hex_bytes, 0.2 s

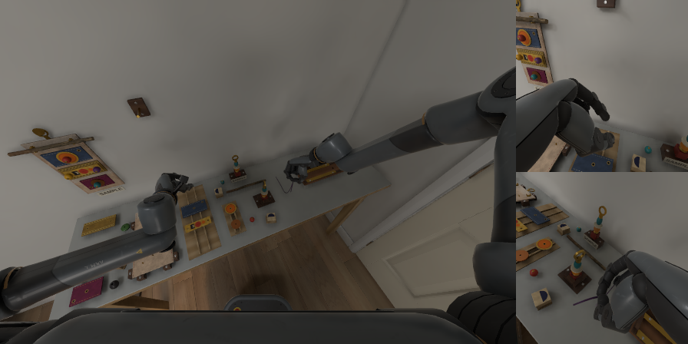R 144 559 424, -10 95 -29, -63 16 76, 0, tips 18 39 108, 24 50 109, 6 44 65, -13 42 58. L -261 500 368, 29 76 58, 84 9 -54, 9, tips 17 -27 123, 25 -62 124, 6 -43 75, -13 -40 67. Base. Head 0 50. Camera 729, 0 77 64, 100 0 0

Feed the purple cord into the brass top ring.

8288697F37F28E798DFFF800800800800800800800800800800800800800800800800800800FFF8197097AF7E68EF7A88008007DB8008007D6800800800800800
